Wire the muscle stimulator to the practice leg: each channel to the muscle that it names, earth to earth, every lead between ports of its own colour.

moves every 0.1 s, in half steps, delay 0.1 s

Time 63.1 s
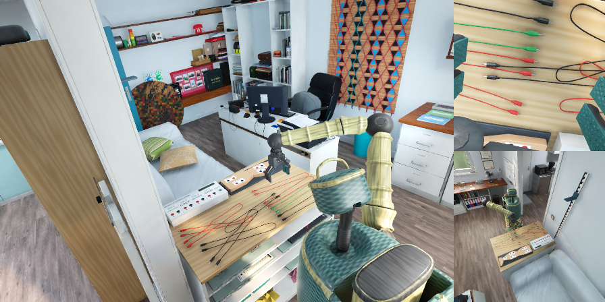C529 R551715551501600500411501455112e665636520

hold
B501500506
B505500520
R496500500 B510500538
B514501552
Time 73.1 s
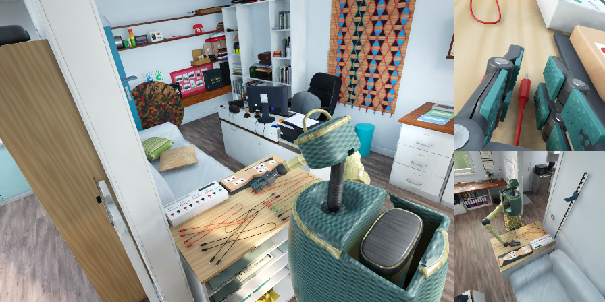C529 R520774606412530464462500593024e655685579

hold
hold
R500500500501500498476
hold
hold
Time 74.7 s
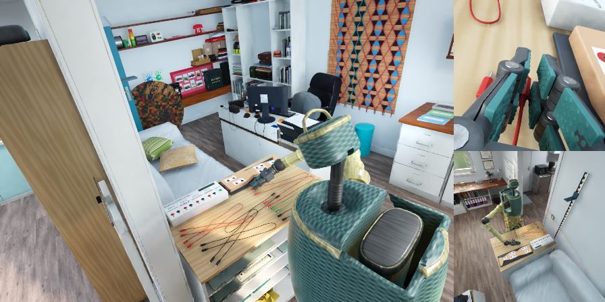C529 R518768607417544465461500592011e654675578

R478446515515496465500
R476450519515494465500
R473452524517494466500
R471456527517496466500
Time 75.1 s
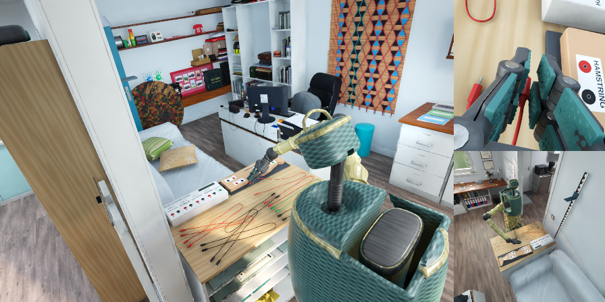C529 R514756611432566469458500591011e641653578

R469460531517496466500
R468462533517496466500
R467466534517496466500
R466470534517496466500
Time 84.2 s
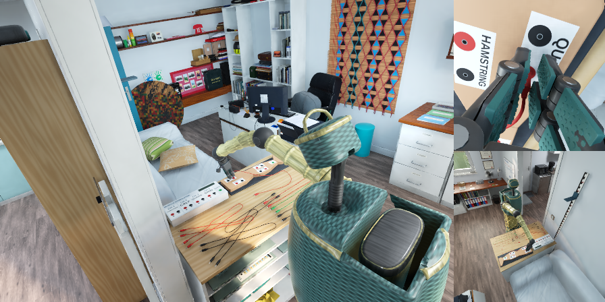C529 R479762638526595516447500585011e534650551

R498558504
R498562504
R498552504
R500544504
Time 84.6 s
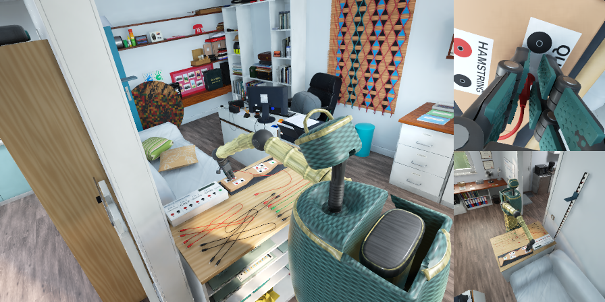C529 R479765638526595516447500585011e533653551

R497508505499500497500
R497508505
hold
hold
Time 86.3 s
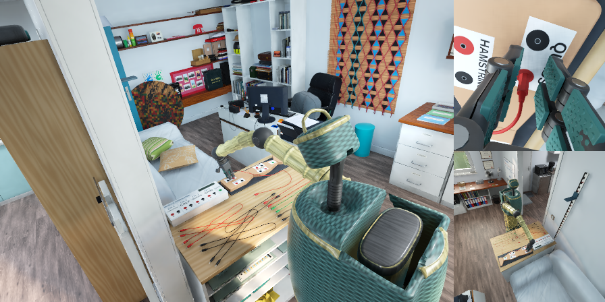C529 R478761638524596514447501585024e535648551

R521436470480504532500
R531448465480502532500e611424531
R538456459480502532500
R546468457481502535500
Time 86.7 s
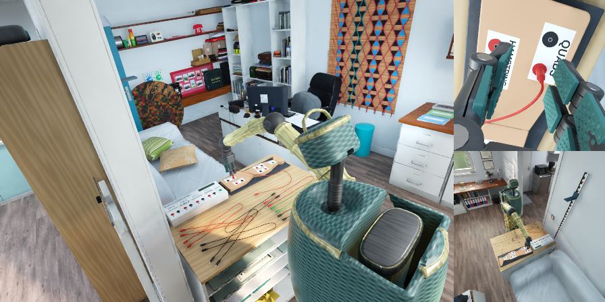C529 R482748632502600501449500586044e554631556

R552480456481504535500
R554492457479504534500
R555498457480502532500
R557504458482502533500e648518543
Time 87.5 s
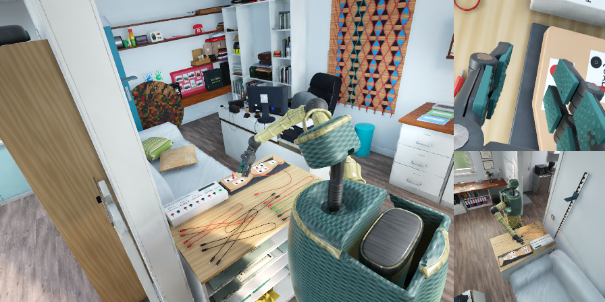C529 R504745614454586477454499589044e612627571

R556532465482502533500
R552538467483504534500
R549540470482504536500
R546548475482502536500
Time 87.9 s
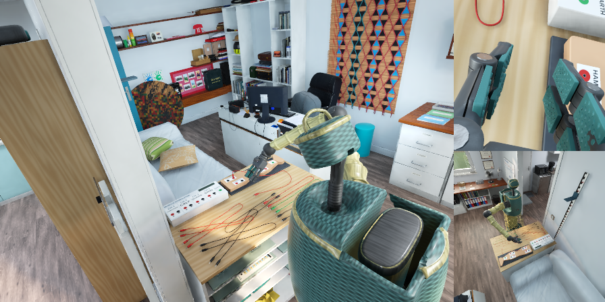C529 R515752606434568468456499590044e641645575

R541554479483502534500
R534554484483504534500e560606499
R524550490483504534500e532580500
R514536496488502525500e507554504
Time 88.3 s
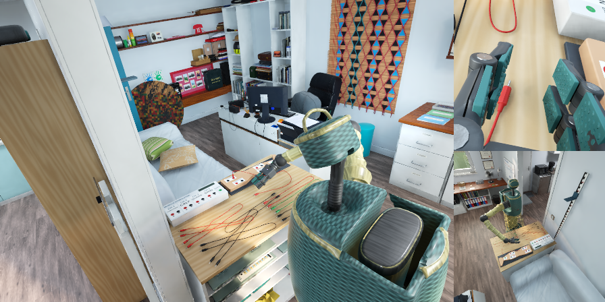C529 R524763602419545463458499591044e659669576

R505524498493502517500e501532503
R503510499
hold
R498498499
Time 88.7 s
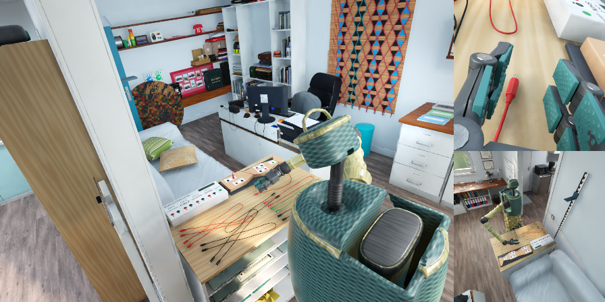C529 R526769601413531462460499592044e660677576

R498500499500500500500
R497500496500500500480
R492502489500502500500
R488506480499504502500
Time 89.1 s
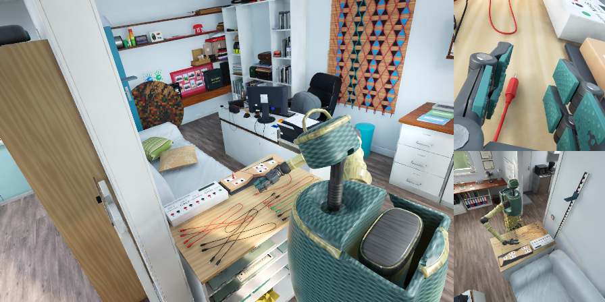C529 R526768601413531462460499592044e660677577

R487506477499504502500
R490508481
R492516489500502500500
R497526496
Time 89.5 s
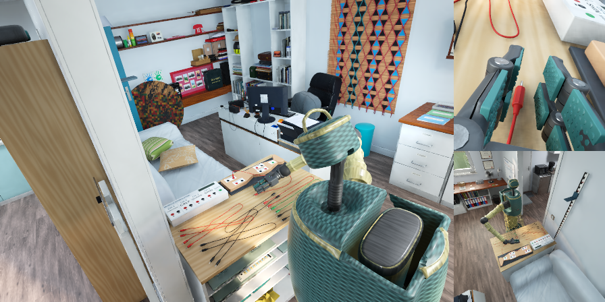C529 R524770597412530464462499592024e660679577

R500524500
R500518500
hold
hold
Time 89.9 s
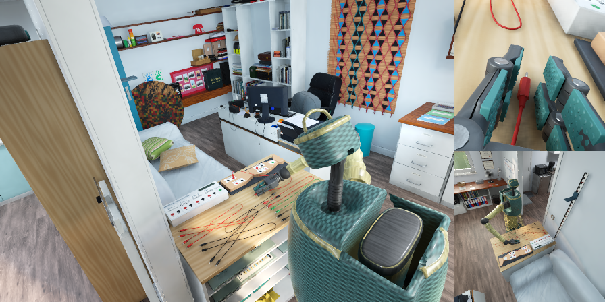C529 R523774597411530464462499593024e658681577

R498506499501500498476
hold
hold
hold
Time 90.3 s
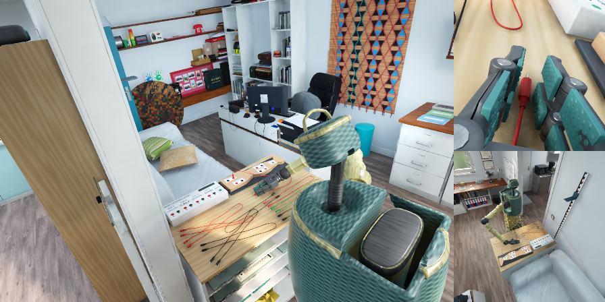C529 R523774597412530464462499593012e658681577

hold
hold
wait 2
R497494496502506496500
R496482491504512493500
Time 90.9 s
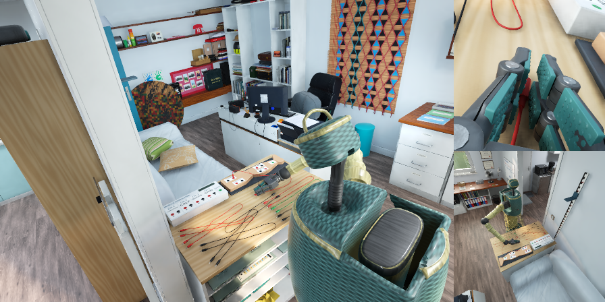C529 R523774597412530464462499593011e658681577

R491462479504520489500
R485450469505528482500
R476450464504532480500
R468454462503532479500
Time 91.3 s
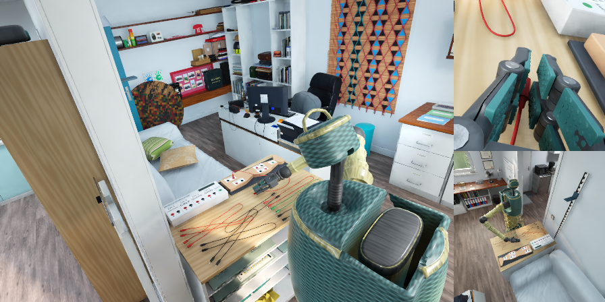C529 R521768593410538478476499597011e665675574

R463460464503532479500
R459462463501532478500
R457464462498532478500
R455466466498532478500
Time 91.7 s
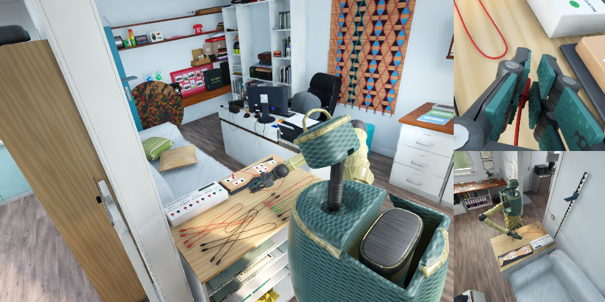C529 R514759585415552500500499600011e663664573

R452470467498532478500
R448472469495532479500
R447476471495532479500
R447476471493534480500
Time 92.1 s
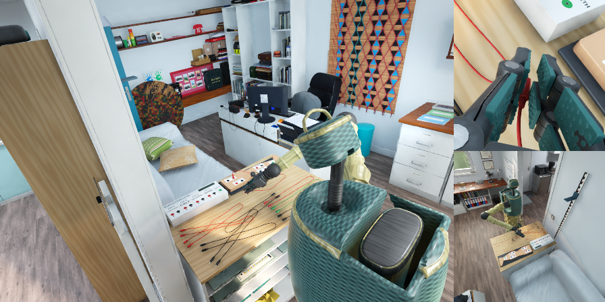C529 R504752579426565518524500597011e648651575

R446476473493534480500e380420493
R446476475490532481500
R442478477490532481500
R443480480489532483500
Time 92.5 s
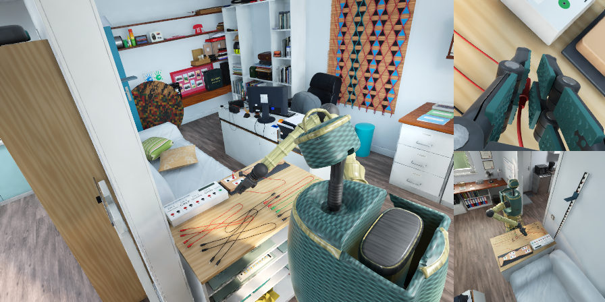C529 R492747573443576530547500588011e623636574

R444484481487532482500
R443484483486532483500
R442484484485532485500
R441486486485532485500
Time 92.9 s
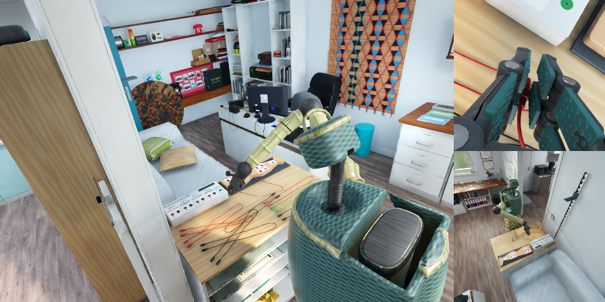C529 R480743569462586534567500574011e598624568

R442486489484532487500
R441488490482532488500
R442490493481532489500
R443490496482532490500
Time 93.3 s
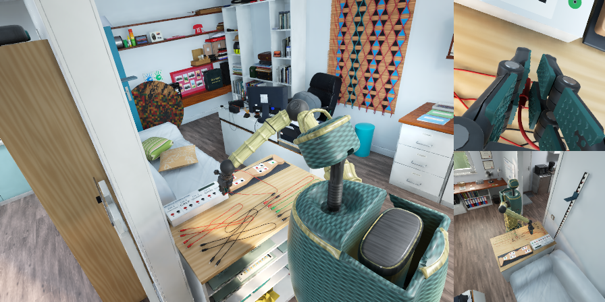C529 R467741567479593531583500556011e580623563

R443494496482530492500
R442494498481530494500
R443496500481532494500
R443496503480532496500
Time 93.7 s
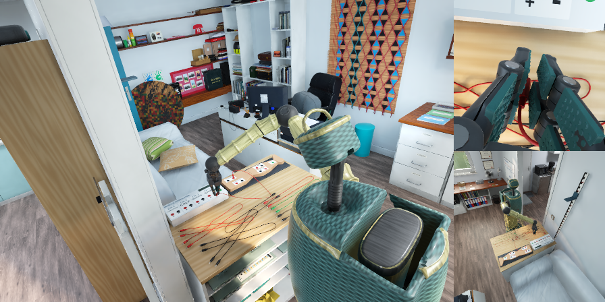C529 R455739566492598520594501535011e567628561

R443498505479532497500
R444500510480532498500
R446502511479532500500
R447506514479532500500
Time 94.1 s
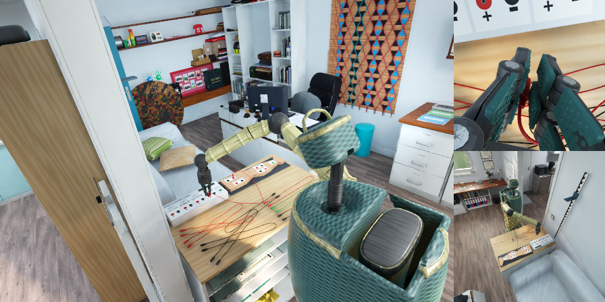C529 R442738567498600506599501511011e555637560

R447508517478532502500
R449512522480532503500
R453516527479532505500
R459520530480532507500
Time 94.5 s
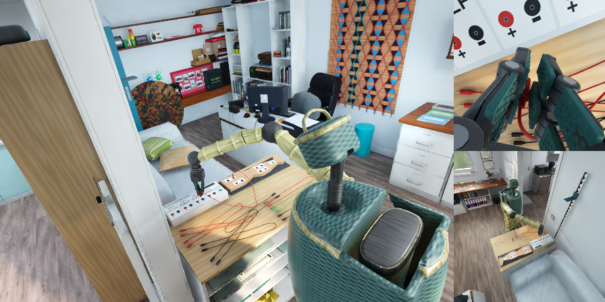C529 R431740571497599490599501486011e546649559

R470524534480532507500
R483526532482530508500
R495522525487522507500
R501514514491514504500
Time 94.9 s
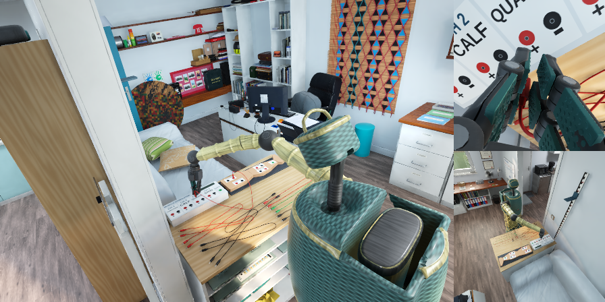C529 R424745578489597477593502463011e543660561

R502504505496508503500
hold
R501500498500500500500
R501500498
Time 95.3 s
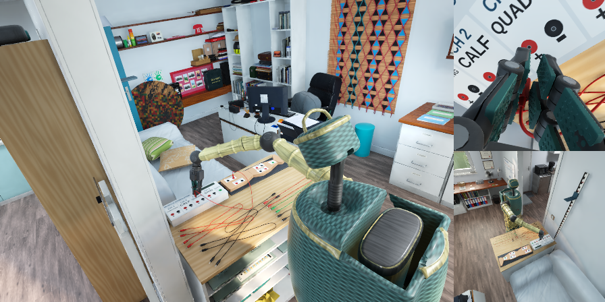C529 R424747580485595474590502456011e545663562

R499502502
R500510509
R502522517
R500532516
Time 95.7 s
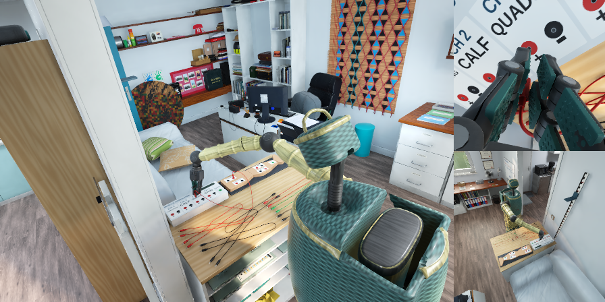C529 R424748581485595474590502457011e544664562

R501536507
R500528500
R500516500
hold
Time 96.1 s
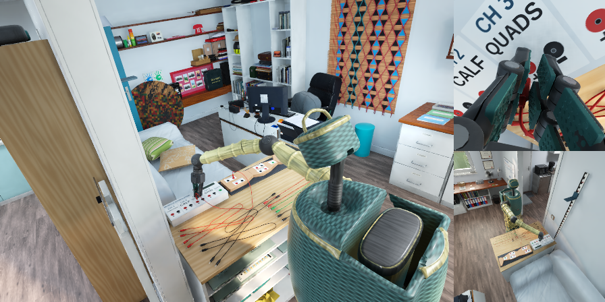C529 R424755583486595473590502457011e543669563

hold
hold
hold
R500500500
R500502500
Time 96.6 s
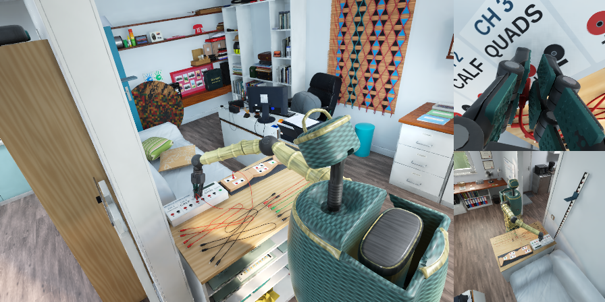C529 R424756583485595474590502457011e543669563

R499506497
R497508496
R499510497
R500510500503500499500
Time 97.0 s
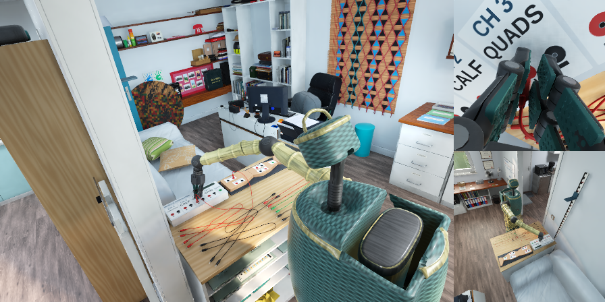C529 R424757583485595474590502457011e543670563

R500508500504500497500
hold
hold
hold
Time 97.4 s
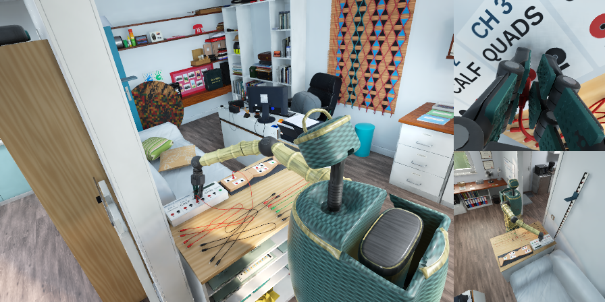C529 R424758583486596475590502457011e542670562

R500506500504500497500
R500512500506500497500
R500526500
R500536500
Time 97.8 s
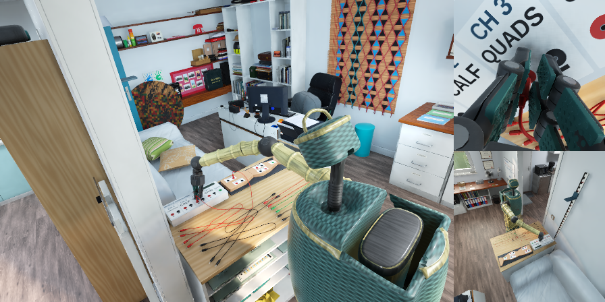C529 R424759583487596477590502457011e542669562

R500540500
R500536500
hold
hold
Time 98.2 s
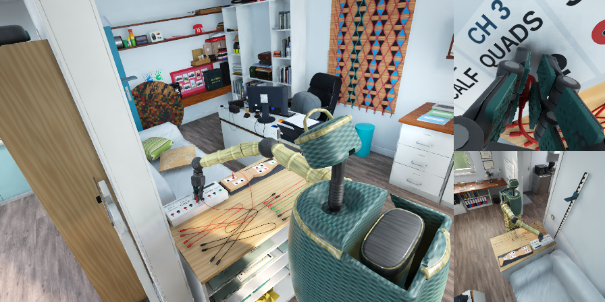C529 R424760583486596476590502457011e542671562

R501516498
R499502497506500497500
R499496497
R499494497
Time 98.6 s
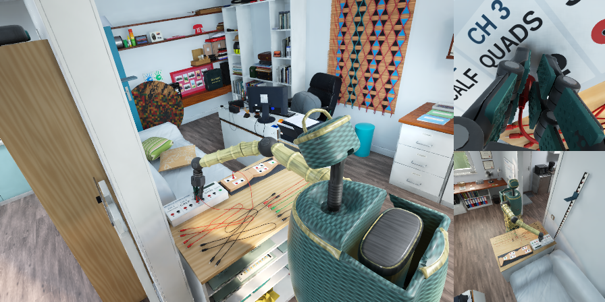C529 R424760583487597477590502456011e542670562

hold
hold
R501494498500500500513
hold
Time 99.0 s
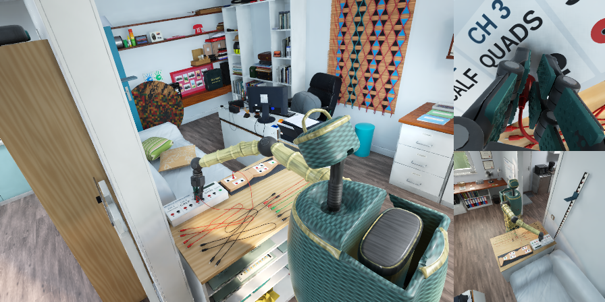C529 R424760583488597478590502457011e541669561

hold
hold
hold
hold
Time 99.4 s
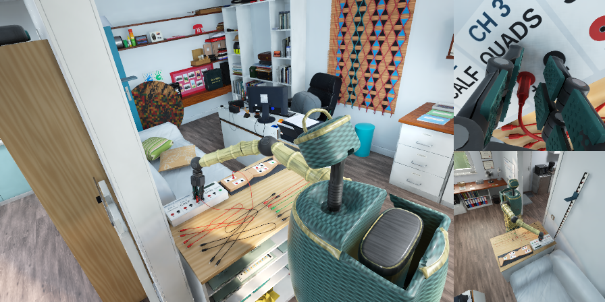C529 R424760583488597478590502457024e542669562

hold
R502482501
R505462503500498500500
R514434499506492497500
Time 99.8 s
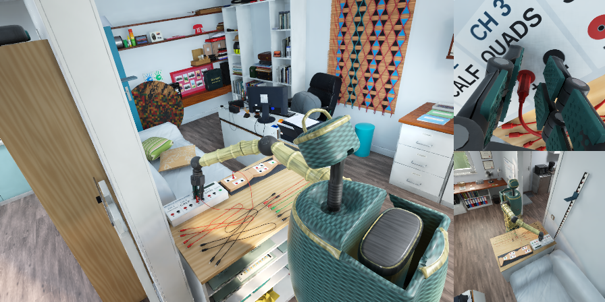C529 R424757583488597478590502457024e542668562

R520416488513484493540
R525406475518478492540
R530412462520476493540
R532418454522476494540
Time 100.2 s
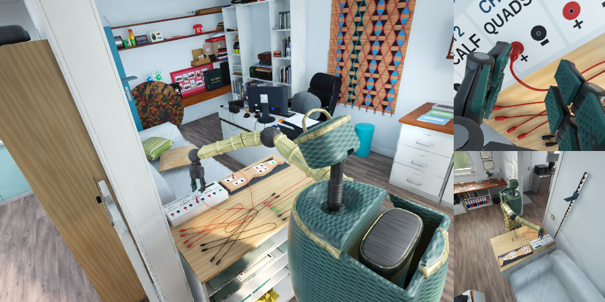C529 R429740579494599487595502469061e545655561

R536424447522476494540
R537428438522476494533
R535430432522476494500
R537436429521476495500
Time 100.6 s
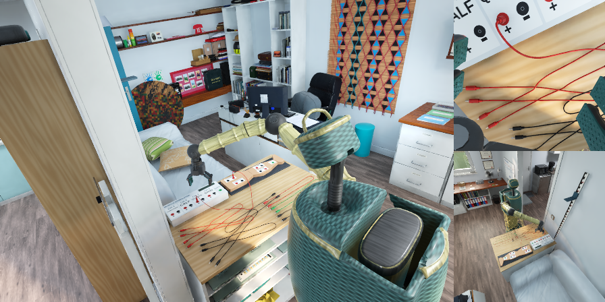C529 R437723567498600503599502486112e552635557

R540440428523476496500
R541442426522476498500
R540444424522476498500
R541448422521476500500
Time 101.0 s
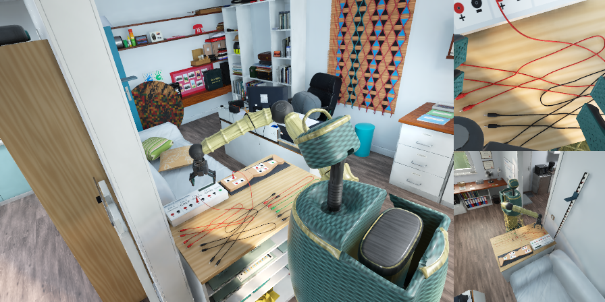C529 R445710552497598519600502505112e559617550

R540452419521478500500
R543456418521478503500
R544460417521476503500
R546466413520476504500
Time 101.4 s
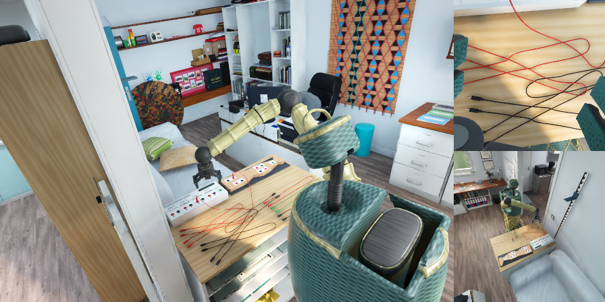C529 R454700535491593535597501523112e567601540

R545478415520476504500
R540498424519476506500
R529516439518478505500
R518526464513484505500
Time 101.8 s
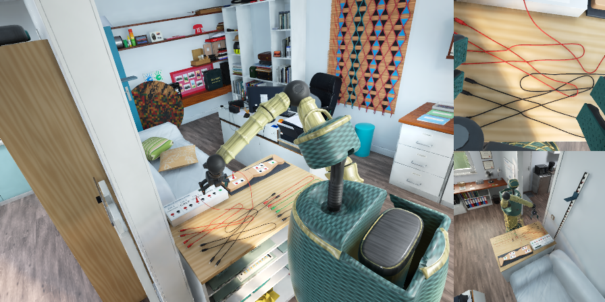C529 R463697517479586546592501540112e573588529

R506524485507490504500
R500514496504494502500
hold
hold
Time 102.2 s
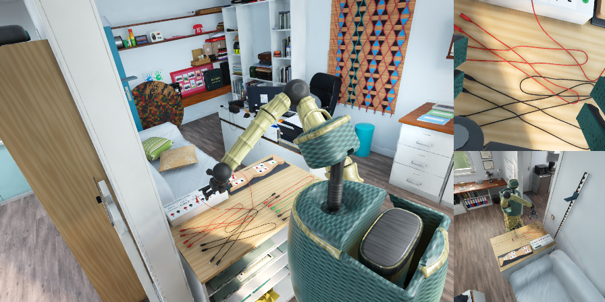C529 R465701514474583549588500547112e571586525

hold
hold
hold
R499500502
hold
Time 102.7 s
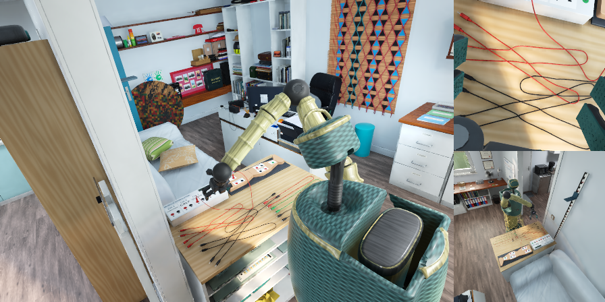C529 R465701514474583549588500547112e571586526

hold
hold
hold
R497500501500498500500
R492500502502494501500e499498497
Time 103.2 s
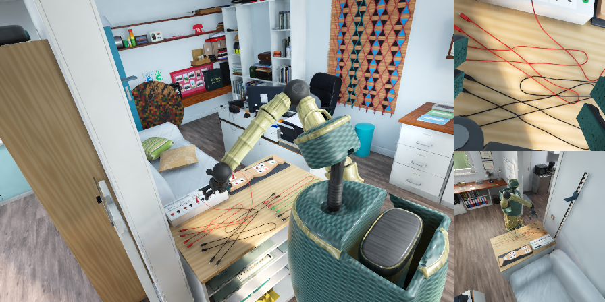C529 R465701514474583549588500547112e571586526

R486502504502490501500e497498496
R480502503504486502500e497500501
R474502502503482504500e498504504
R470504504504478505500e498504504
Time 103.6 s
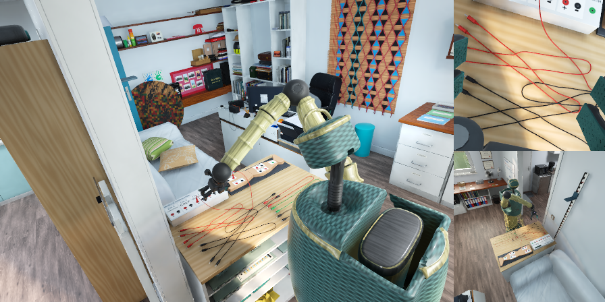C529 R461701515469582548584501554112e571586526

R466504504504474505500e499506506
R462504502506468506500e498506508
R459506500508464507500e497506510
R456506496511460506500e495508509
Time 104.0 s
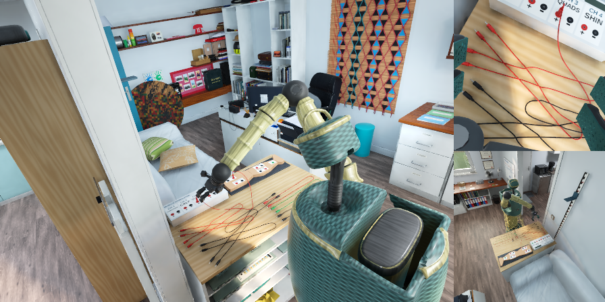C529 R453702516456579543571501571112e570587527

R455506494511456506500e495510509
R455506491513452505500e496510511
R458508488515446506500e496510511
R460512485516442504500e495512513
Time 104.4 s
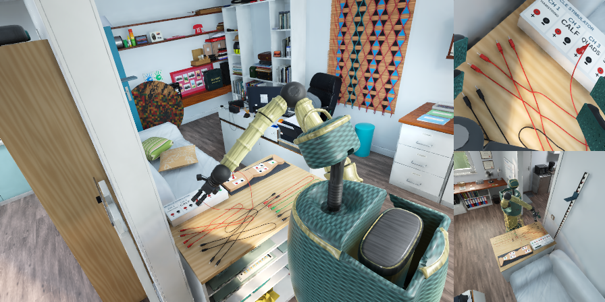C529 R444704514441574532543495590112e569589528

R464514478519440503500e496514516
R469516474520438504500e496516516
R478520470521434503500e496516516
R489526466524430502500e495516518
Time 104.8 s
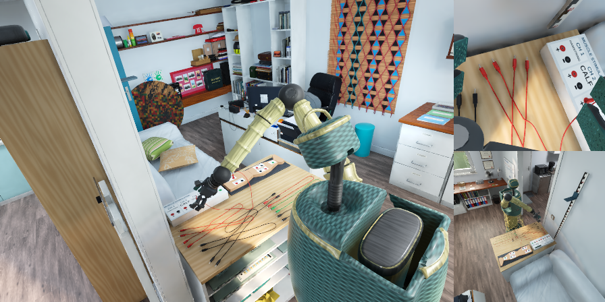C529 R437707509429569512500482598112e567592530

R500532463524426502500e496518520
R511538463525424500500
R524544465528422499500
R538552468528420499500
